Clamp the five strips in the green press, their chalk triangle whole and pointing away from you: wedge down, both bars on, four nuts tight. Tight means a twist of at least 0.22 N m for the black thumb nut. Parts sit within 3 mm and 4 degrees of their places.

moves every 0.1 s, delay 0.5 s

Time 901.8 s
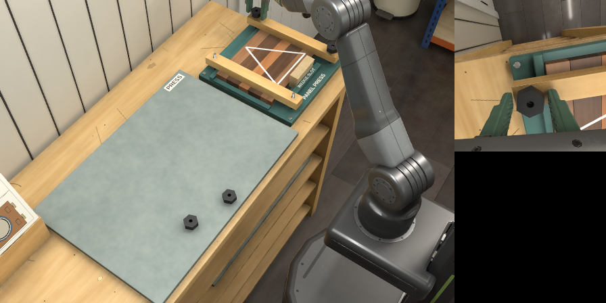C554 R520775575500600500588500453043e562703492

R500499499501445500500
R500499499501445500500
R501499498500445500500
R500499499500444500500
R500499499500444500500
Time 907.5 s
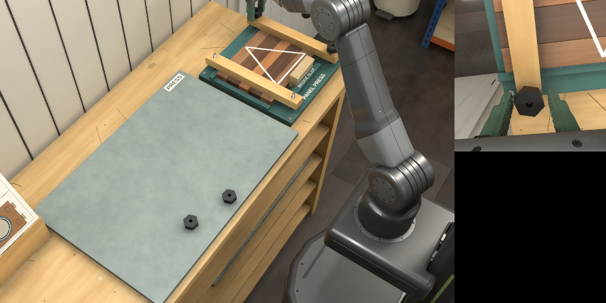C554 R520775575500600500445500416043e562703492

R500499498500445500500
R500499498500445500500
R501499499500445500500
R500499499500445500500
R500499499500445500500
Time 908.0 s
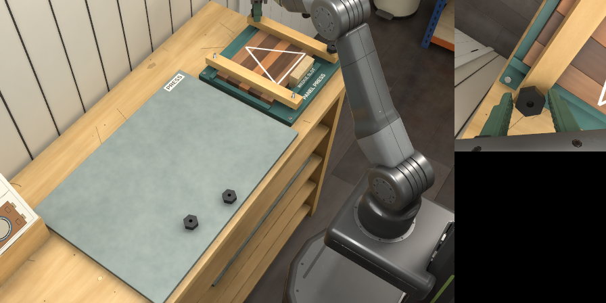C554 R520775575500600500525500403043e562703493

R500499499500445500500
R501499499500445500500
R501499499500445500500
R501499499500445500500
R500499499500445500500
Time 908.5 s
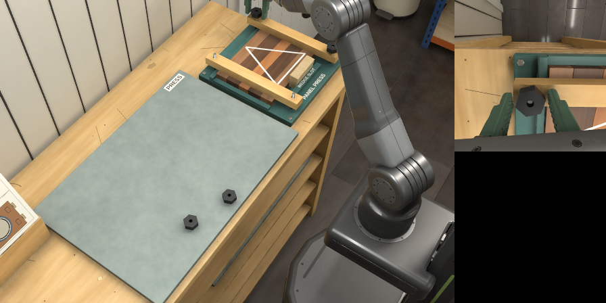C554 R520775575500600500595500470043e562703493

R500499499500445500500
R500499499500445500500
R500499499500445500500
R500499499500445500500
R501499498500445500500
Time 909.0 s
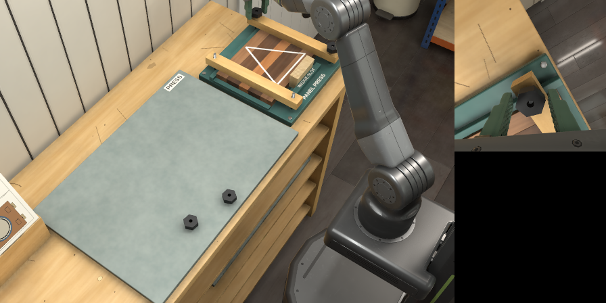C554 R520775575500600500576500565043e562703493

R501499498501445501500
R500499499501445501500
R500499499500445500500
R500500499500445499500
R501499499500445500500
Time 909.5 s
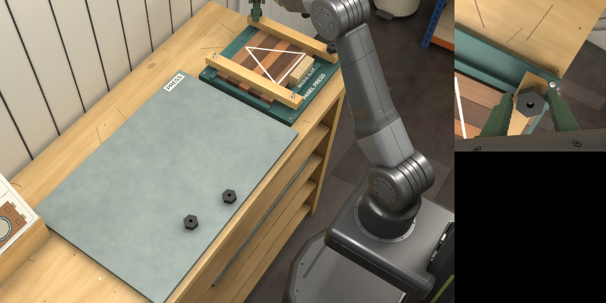C554 R520775575500600499485501599043e562704493

R501499499500446500481
R501499499500454500500
R500499499501464500500
R500499499501480501500
R500499499500493500500
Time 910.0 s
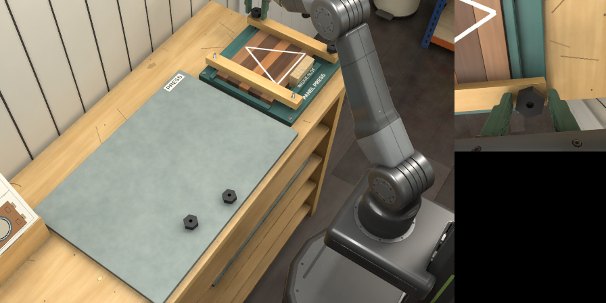C554 R520775574500600500408500539043e562703493

hold
hold
hold
hold
R500499498500514500500
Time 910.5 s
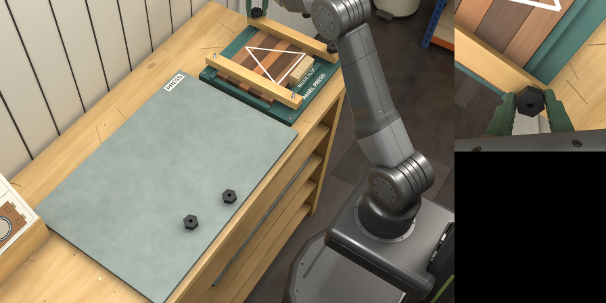C554 R521775575500600500401500487035e562703493

R500499498500529500500
R500499498500541501500
R500499499500550501500
R500499499500554500500
R500499499500555500500
R500499498500555500500
R500499498500555500500
